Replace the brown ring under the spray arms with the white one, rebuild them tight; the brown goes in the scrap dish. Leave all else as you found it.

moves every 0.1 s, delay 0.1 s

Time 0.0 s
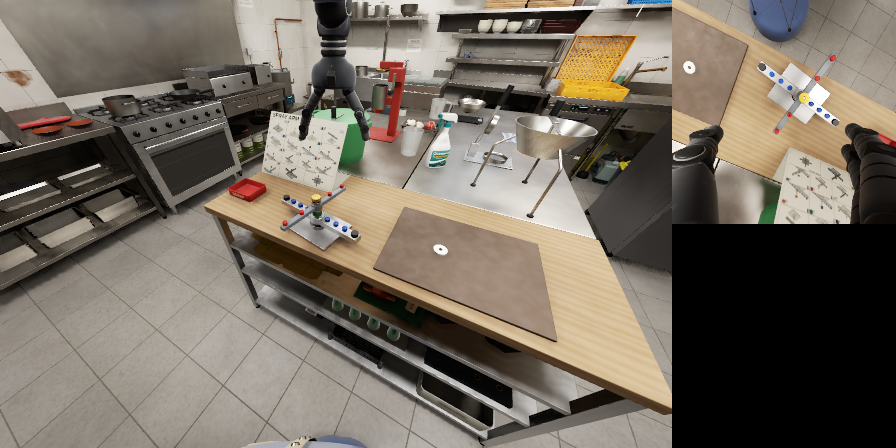C541 R498556416500600500401500514152t500408677i515590678m485590678e567459326

R499499499
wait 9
B500502499
B501507497
B502514493
B502522489
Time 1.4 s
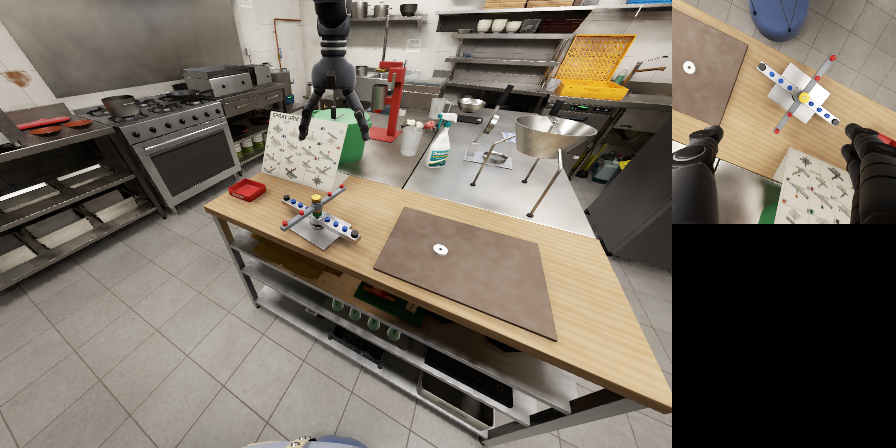C541 R498556416500600500401500514152t500408677i515590678m485590678e566459326

B503529486
B504536483
B505542480
B506547478
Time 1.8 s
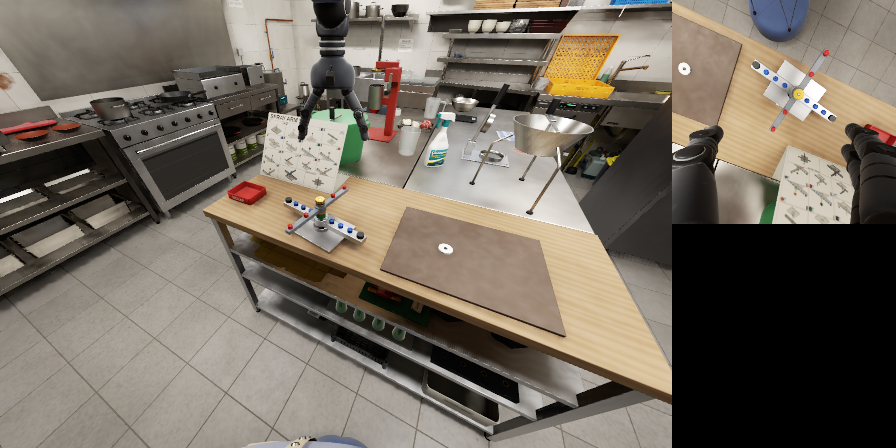C541 R497556416500600500401500513152t500408677i515590678m485590678e566459326

B507554475
B507559472
B507562470
B508566469
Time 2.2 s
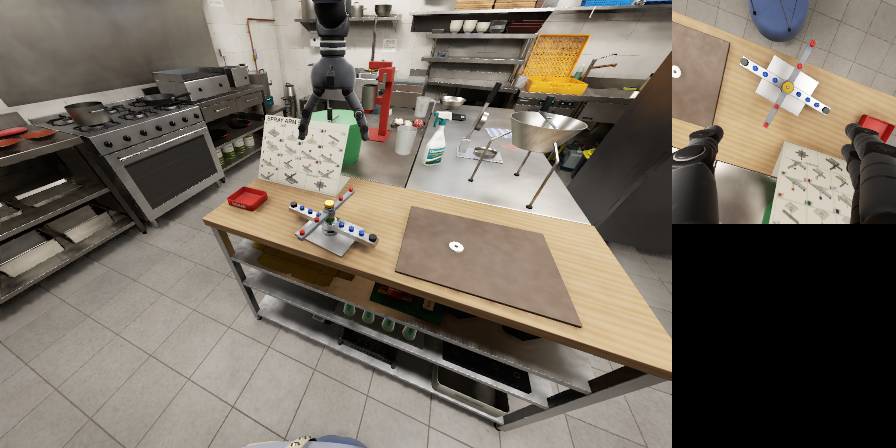C541 R497556416500600500401500513152t500408677i515590678m485590678e566459326

B509569467
B509570467
B509572466
B510573465
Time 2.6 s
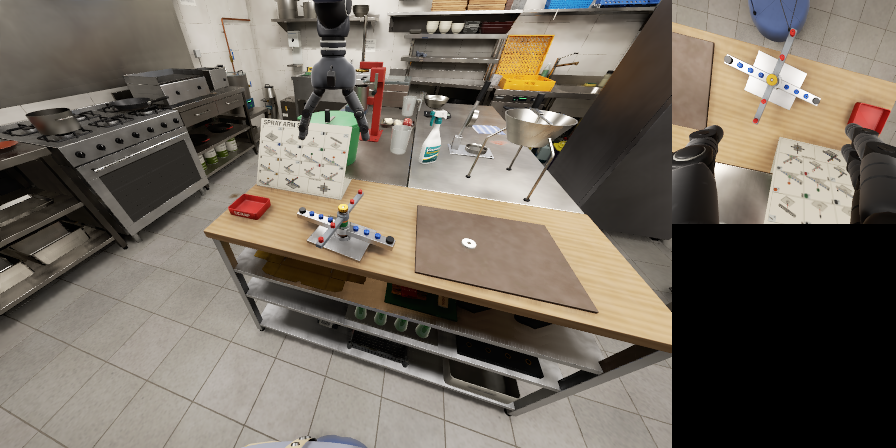C541 R498556416500600500401500514152t500408677i515590678m485590678e564459326

B509571466
B509570467
B509570467
B508566469
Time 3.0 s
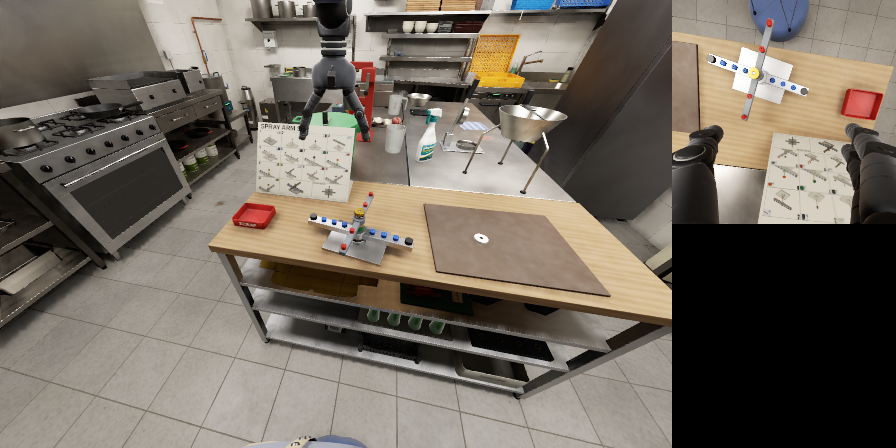C541 R498556416500600500401500514152t500408677i515590678m485590678e567459326

B508563470
B508558472
B507554474
B506549477
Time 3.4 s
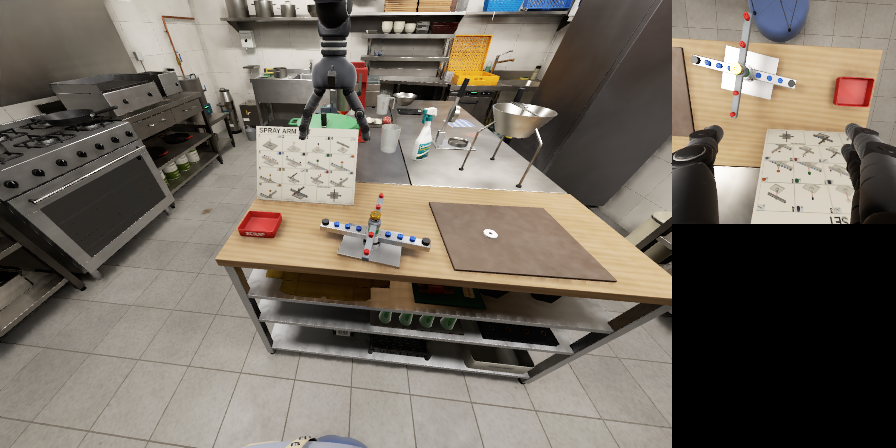C541 R498556416500600500401500514152t500408677i515590678m485590678e566459326

B505542480
B504537483
B503530486
B502523489
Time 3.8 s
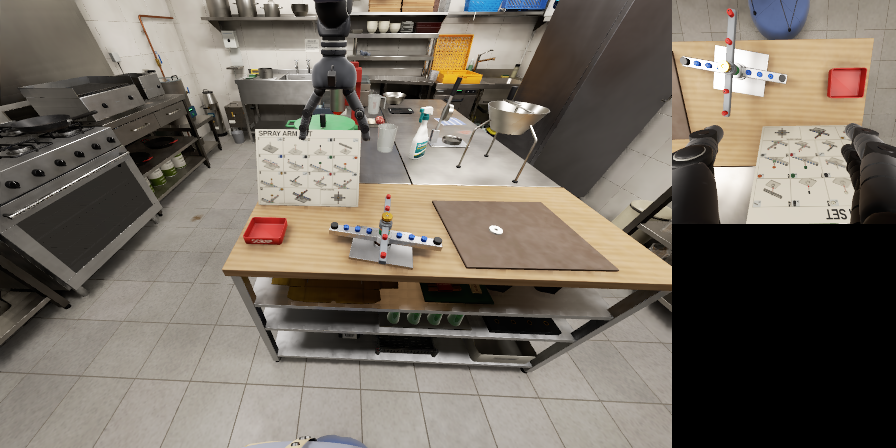C541 R498556416500600500401500514152t500408677i515590678m485590678e566459326

B502515493
B501508496
hold
hold
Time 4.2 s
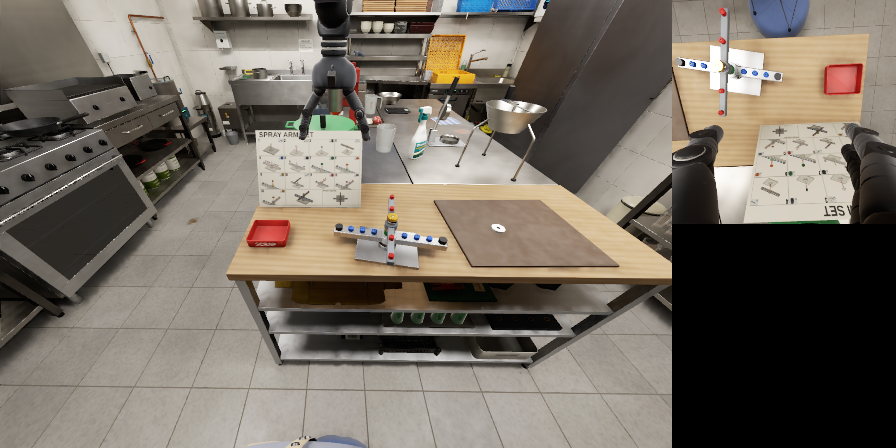C541 R498556416500600500401500514152t500408677i515590678m485590678e568459326

hold
hold
R497499499
hold
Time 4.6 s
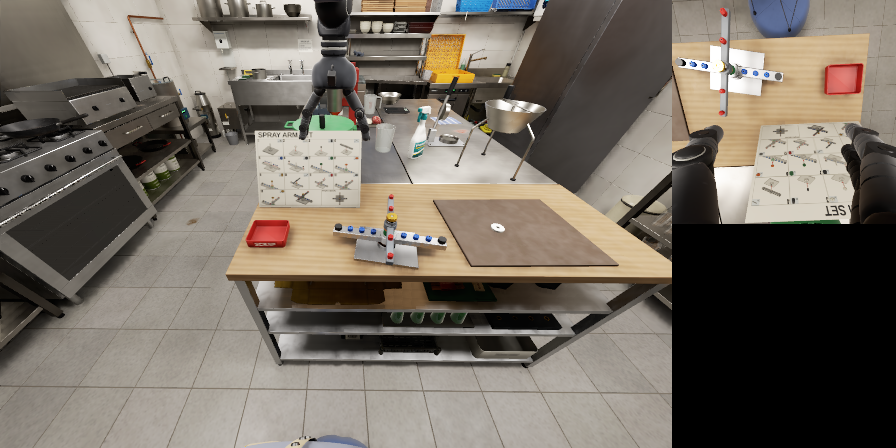C541 R498556416500600500401500514152t500408677i515590678m485590678e567459326

hold
hold
R504501495500505500500t500505500i500495500m500495500
R510504490500511500500t500512500i500488500m500488500
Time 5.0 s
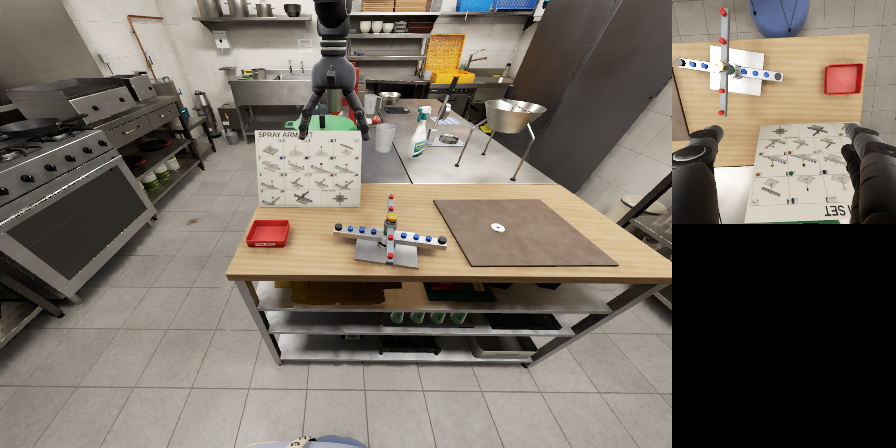C541 R498556416500600500401500514152t500408677i515590678m485590678e567459326

R515507487500515500500t500511500i500489500m500489500
R517508485500517500500t500510499i500490499m500490499e521502498
R517508485499518500500t500507499i500490499m500490499e517497493
R516507484500518500500t500506500i500489500m500489500e520499495
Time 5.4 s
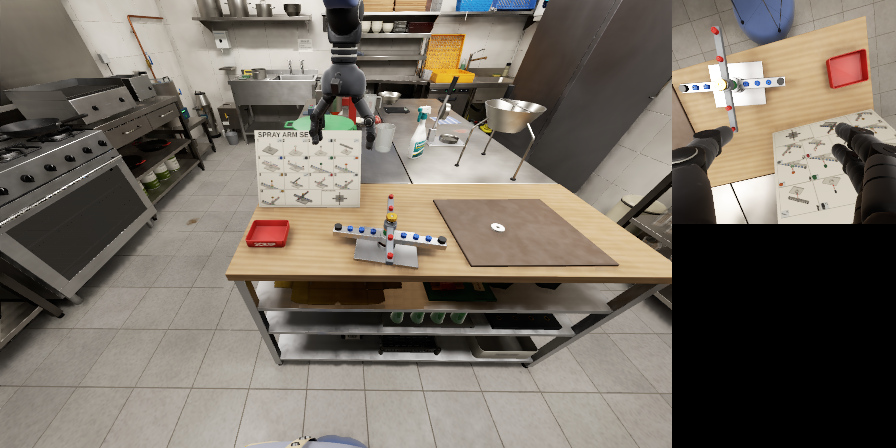C541 R505559410500600500407500537130t500423677i515575678m485575678e576460325

R516507485500517500500t500506500i500488500m500488500
R517508486500517500500t500507500i500488500m500488500
R518508485499518500500t500508500i500488500m500488500
R517508485499518499500t500508500i500488500m500488500
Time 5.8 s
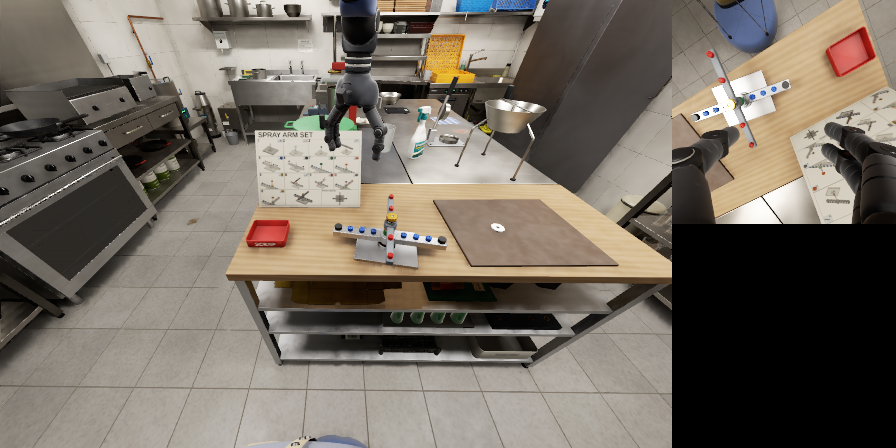C541 R512563405500600501420499560107t500431677i515560678m485560678e587460323

R516507485500517499500t500508500i500488500m500488500e519501494
R516508485500517500500t500509500i500488495m500488495e516495489
R517507484500518500500t500509500i500488489m500488489e519499491
R518507485500518500500t500510500i500487483m500487483e523507496
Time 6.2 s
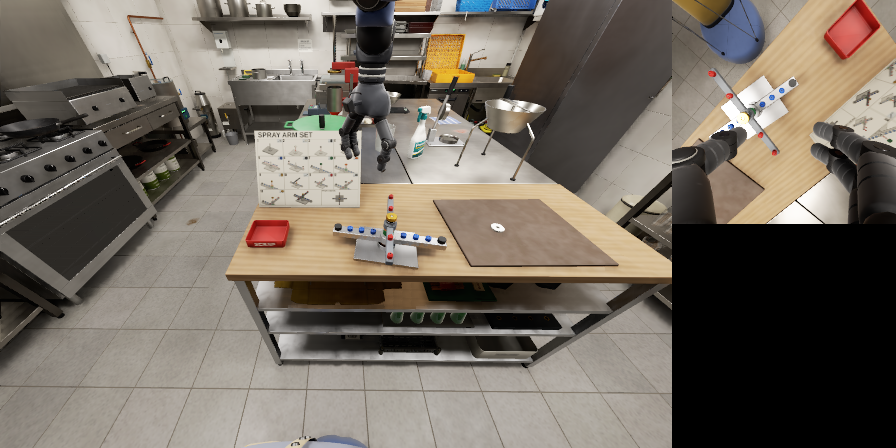C541 R520567398500600500439500579081t500441677i515545675m485545675e596461320

R518508486500518500500t500510499i500489487m500489487e524510498
R517508486499517500500t500512492i500491493m500491493
R515507486499516500500t500512487i500497498m500497498
R513506487500516500500t500512484i500497500m500497500
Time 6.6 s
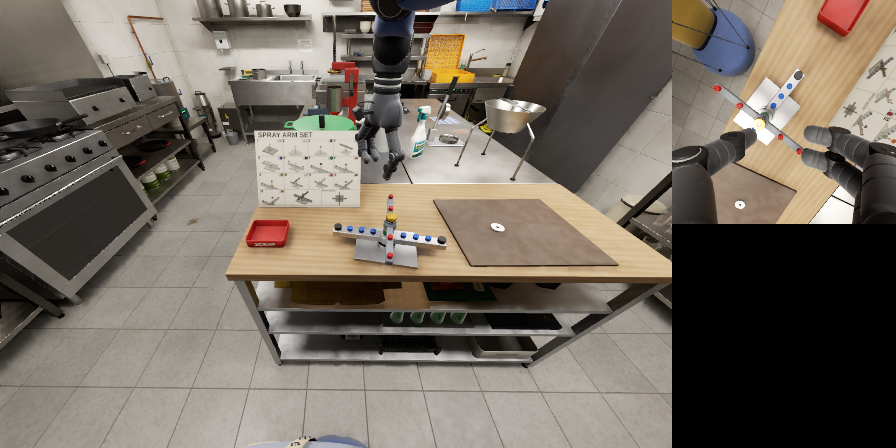C541 R528571392500600500462500592053t500456672i515531660m485531660e606463317

R511505489500517499500t500511489i500498500m500498500
R508504492500517499500t500507497i500499500m500499500e511506500
R506503494500517500500t500501503i500495498m500495498e510506500
R506504493500516500500t500494503i500499500m500499500e511507500
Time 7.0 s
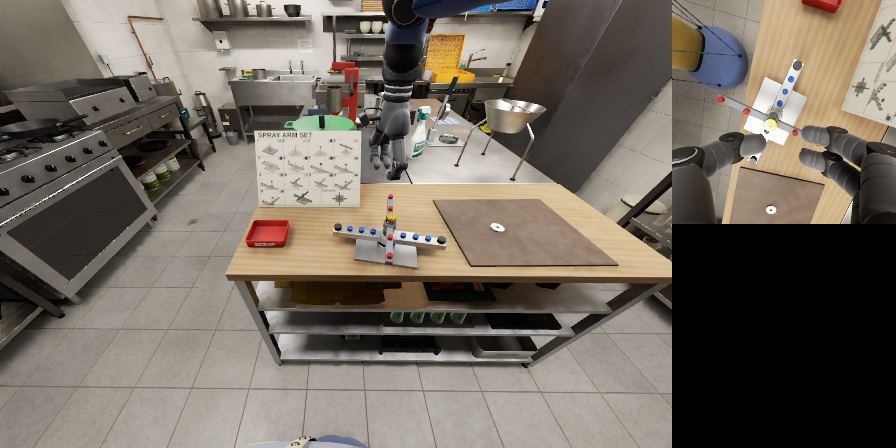C541 R532573389500600501483499599039t500468659i515529660m485529660e613467316

R508507492499512500500t500500498
R509510491500507500500i500502501m500502501
R511519490500503500500
R511527490t500503499
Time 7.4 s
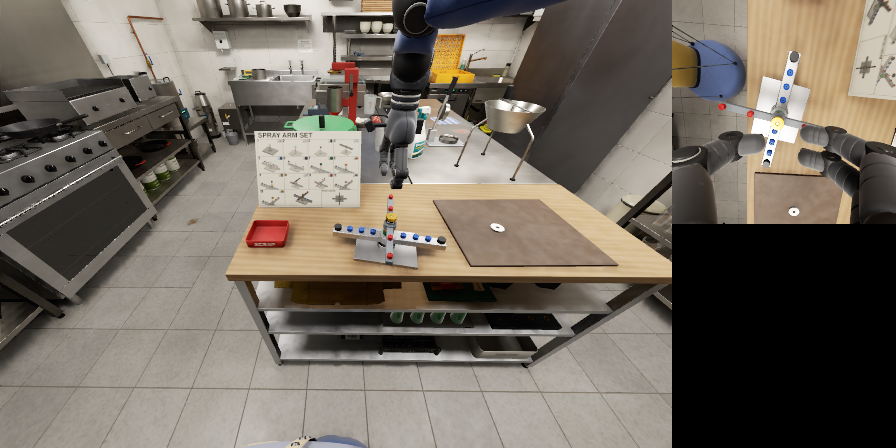C541 R537578385500600501502499600038t500467659i515528660m485528660e619470315

R507532493e511517506
R503533496e506516509
R500526498
R499517498
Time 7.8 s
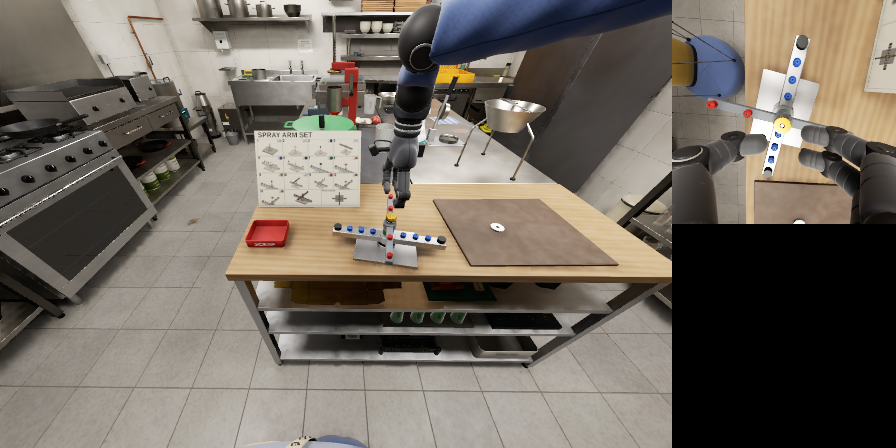C541 R540592383500600500502500600037t500469659i515528660m485528660e623476318

R499509498
hold
hold
hold
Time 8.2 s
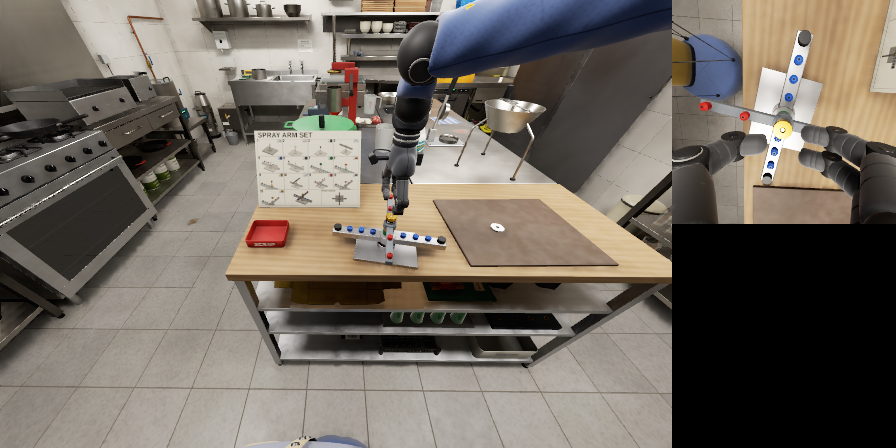C541 R540596383500600500502500600037t500469659i515528660m485528660e624479320

hold
R498498499
hold
R498498499
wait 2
R500506498
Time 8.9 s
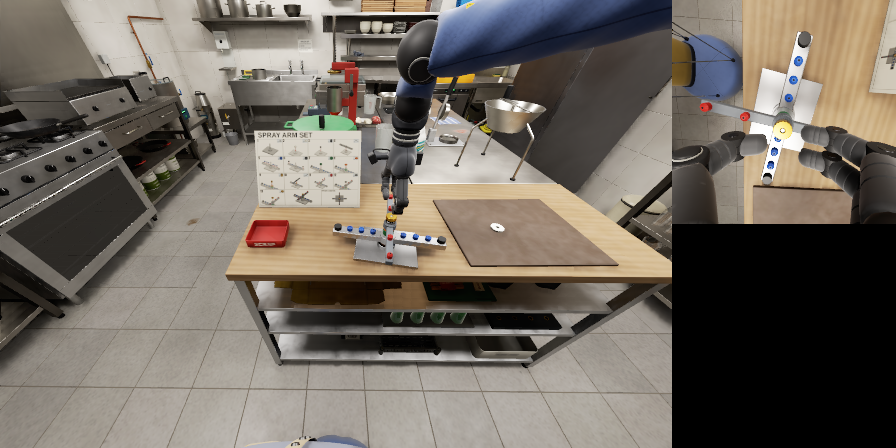C541 R540595383500600500502500600037t500469659i515528660m485528660e624479320

R502516497
R502524498e503514508
R500527498e501514510
R498522499
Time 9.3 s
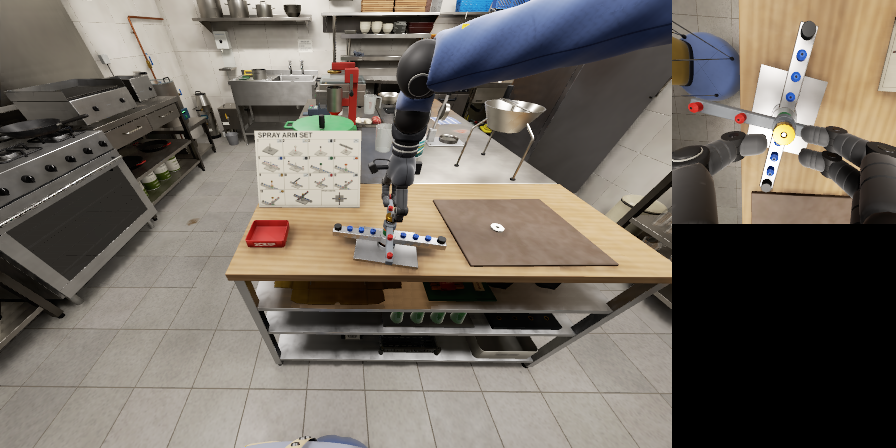C541 R541602382500600500502500600037t500469659i515528660m485528660e625482322

R498513499
R499506499
hold
hold
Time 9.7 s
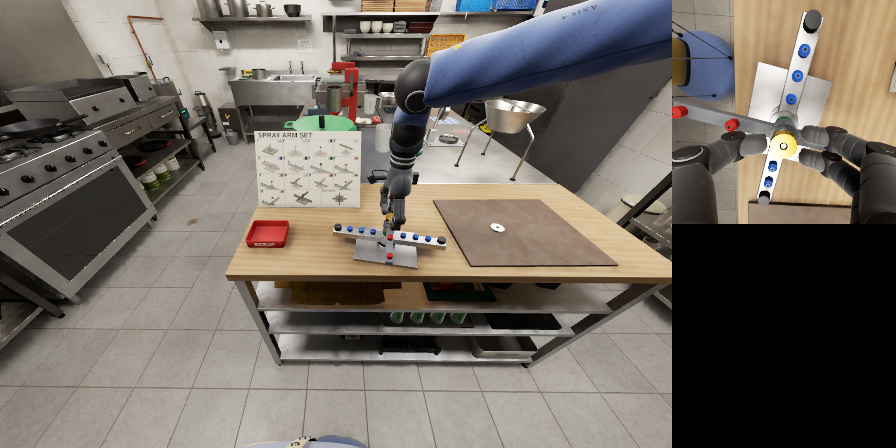C541 R540609382500600500502500600037t500469659i515528660m485528660e625486324

hold
Rt500505500i500495500m500495500
hold
Ri500495500m500495500
Rt500498500i500495500m500495500
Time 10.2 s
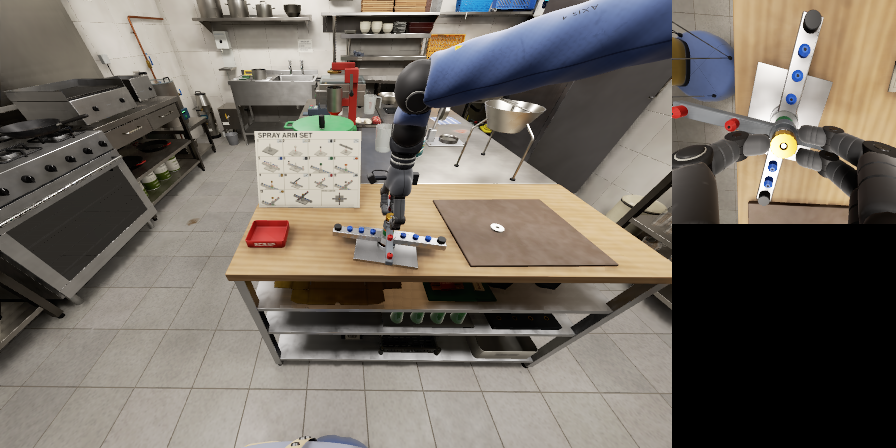C541 R540609382500600500502500600030t500473659i515525660m485525660e625486324

Ri500495500m500495500
Ri500495500m500495500
Ri500495500m500495500
Ri500495500m500501500
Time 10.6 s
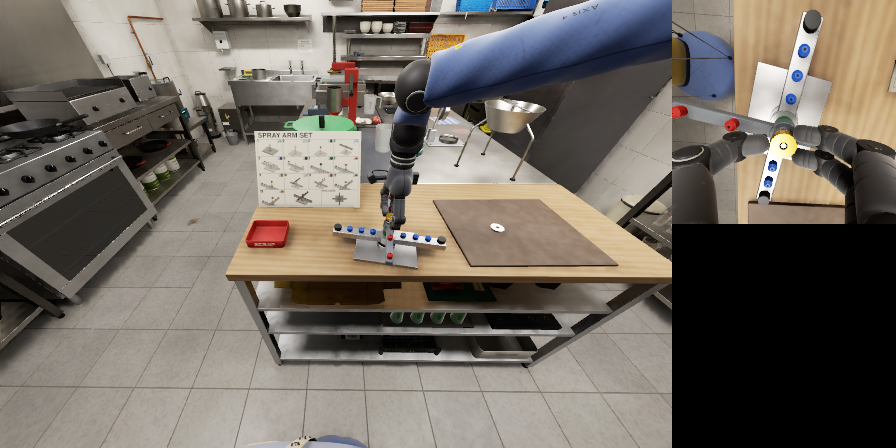C541 R540609382500600500502500600026t500471659i515519660m485520660e625486324

Rt500503499i500499499m500499499
Rt500506498i500498498m500497498
Rt500509497i500495497m500494497
Rt500508497i500494497m500493497
hold
R499498499500498500500
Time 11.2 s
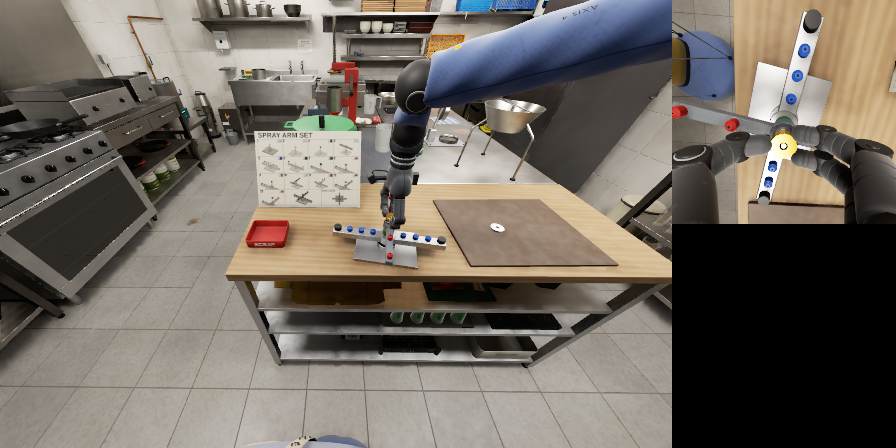C541 R540609382500600500502500600022t500475658i515518660m485519660e625486324

R499498499500496500500t500507497i500494497m500493497
R499498499500492500500
R499498499500487500500
R499498499500480500500e497496499
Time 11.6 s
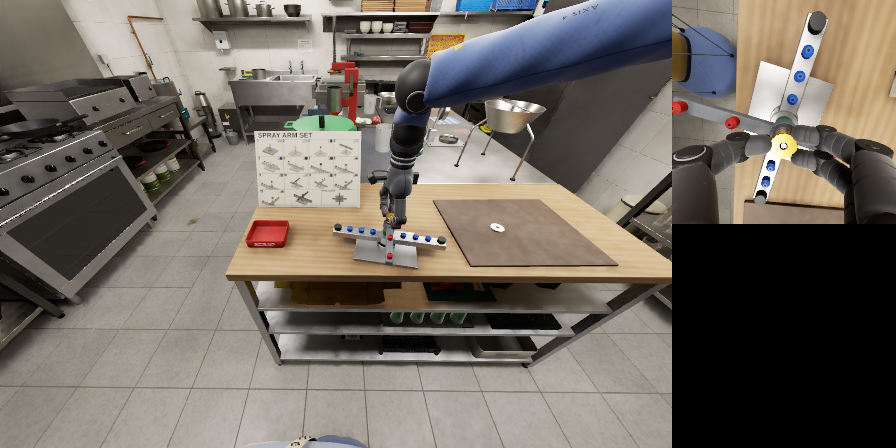C541 R540609382500600500496500600021t500475658i515518660m485519660e625486324

R499498499500473500500
R498498499501464500500t500508497i500493497e495493498
R498499499500456500500t500510495i500492496m500492496
R498498499500452500500t500511495i500491496m500491496e493491497
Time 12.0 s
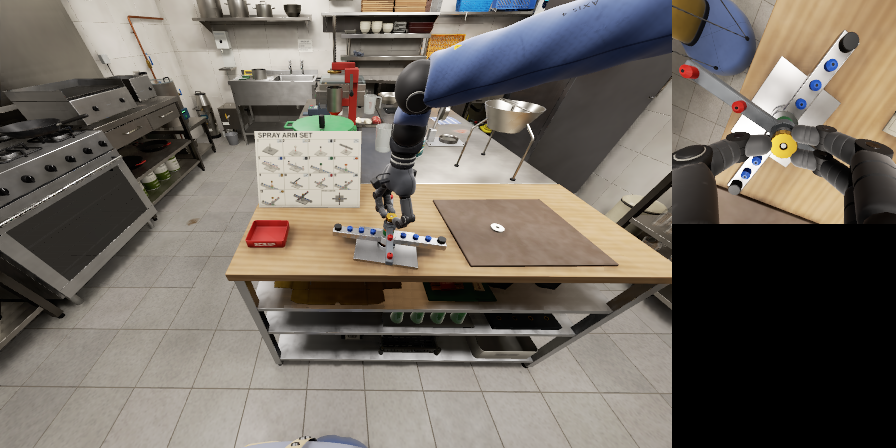C541 R540609382500600500457500590021t500475658i515518660m485519660e624483323

R499498499500451500500
R499498499500451500500e493490497
R498498499500451500500
R498498499500451500500e492488496
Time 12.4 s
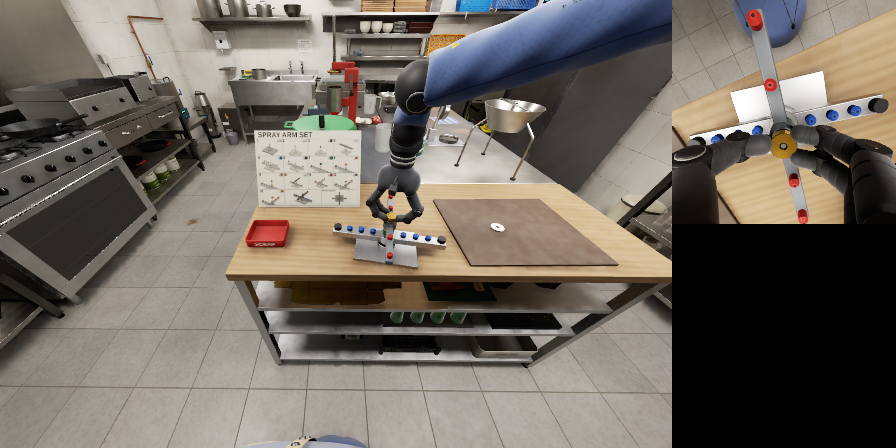C541 R540609382500600500408500539020t500475658i515517659m485518659e620478322

R498498499500452500500
R498498499500452500500e492489496
R498498499500451500500
R498498499500451500500e491490497
